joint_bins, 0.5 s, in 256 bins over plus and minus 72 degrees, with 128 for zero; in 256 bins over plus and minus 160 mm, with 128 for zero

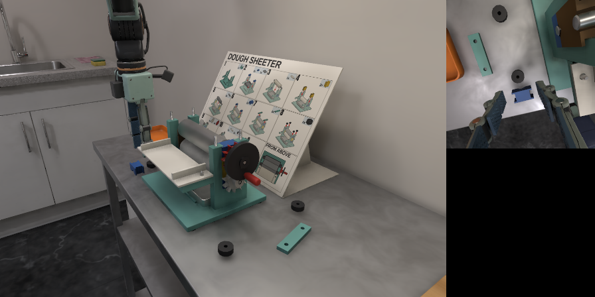R joints -15 47 36 103 -39 43 -109, 397 334 872, 0 1 -100, 1 -100 -1, 56. Torso joints 387. Base. Camera 186 -389 1171, 49 78 -40, 84 -54 -2

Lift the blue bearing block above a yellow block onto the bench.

143 104 133 131 150 142 132 104 128 128 128 128
